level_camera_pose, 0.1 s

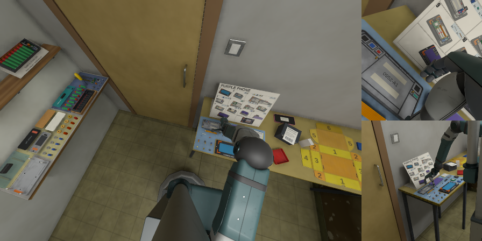R 312 874 338, 8 100 -2, 27 0 96, 87, tips 15 -4 124, 21 97 125, 4 98 126. Base. Head 100 66. Camera 908, 0 91 41, 100 0 0
R578718335508600498527500596087t500500500i500500500m500500500 B500500500 E500500

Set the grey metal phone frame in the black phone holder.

R578720335508600498527500596087 E499500
